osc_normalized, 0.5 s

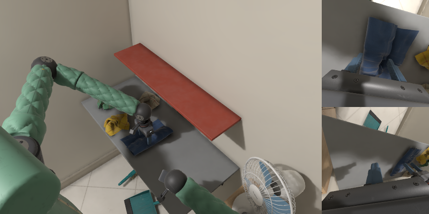R 551 85 123, 23 43 -87, -54 80 25, 0. L 606 395 58, 0 -1 -100, -5 100 -1, 70. Base. Camera 208 -330 1164, 39 57 -72, 82 -57 0

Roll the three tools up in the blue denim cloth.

[0.000, 0.000, 0.000, 0.000, 0.000, 0.000, 1.00, -0.011, -0.057, -0.018, 0.000, 0.000, 0.000, -0.28, 0.000, 0.000, 0.000]
